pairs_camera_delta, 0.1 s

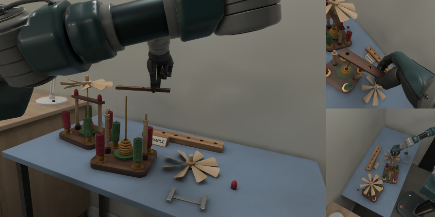R -29 -70 783, -6 96 28, 11 -27 96, 21, tips 15 29 124, 23 66 125, 6 66 125, -10 42 56, -22 42 51. Base. Camera 1248, 6 -96 -28

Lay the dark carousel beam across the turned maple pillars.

position x=-44 y=-11 z=+14 rotation rx=-0.3 ry=+4.8 rz=+1.5 grip=-15 thumb thumb_x=+4 thumb_y=+30 thumb_z=-12 index index_x=-2 index_y=-17 index_z=-6 middle middle_x=-1 middle_y=-13 middle_z=-5 ring ring_x=+0 ring_y=-1 ring_z=+1 little little_x=+0 little_y=+0 little_z=+0 | base forward=+0 left=+0 turn_left=+0.0
